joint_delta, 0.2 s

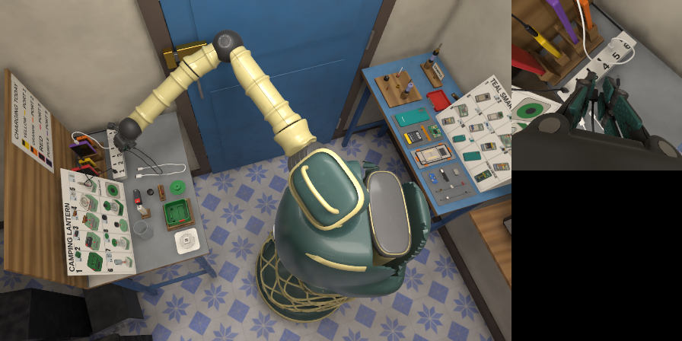R joints 122 54 44 101 74 54 98, 853 -422 963, 48 -16 -86, -65 -73 -23, 15. Torso joints 635. Base. Camera 252 319 2322, 1 -41 -91, -100 1 -1

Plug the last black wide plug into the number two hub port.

R471475540401709537419485 B500500500
